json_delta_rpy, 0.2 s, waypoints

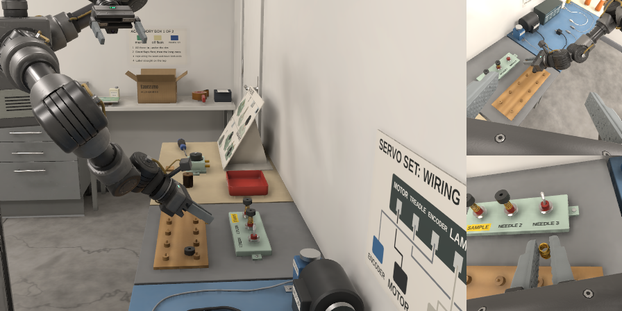R 453 -440 898, 78 -7 -62, -8 -100 0, 15. L 320 -107 1311, 16 -80 -58, -98 -20 0, 110. Camera 112 -1526 1389, 34 90 -28, 94 -35 1

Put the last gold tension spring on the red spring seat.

{"right": {"position": {"x": 61.3, "y": -9.6, "z": 3.3}, "rotation": {"roll": 0.0, "pitch": 0.6, "yaw": -4.0}, "grip": 0.09}, "left": {"position": {"x": 0.4, "y": -0.4, "z": -0.1}}}
